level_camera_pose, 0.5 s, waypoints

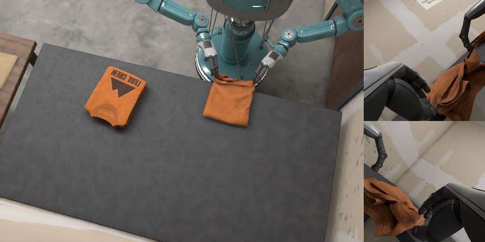R 110 1486 714, 15 70 -70, 13 -71 -69, 25, tips 15 26 124, 21 67 125, 4 67 125. L 298 1488 678, -43 70 -57, 40 71 58, 26, tips 15 -27 124, 21 -67 125, 4 -67 125. Base. Camera 1528, -2 95 31, 100 2 0
R528872428515570430513429431025t500500500i500500500m500500500 L574872420457570443540571558026t500500500i500500500m500500500 B500500500

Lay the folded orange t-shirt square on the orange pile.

R523871433517567428515426434025 L580872422455567441541574553025
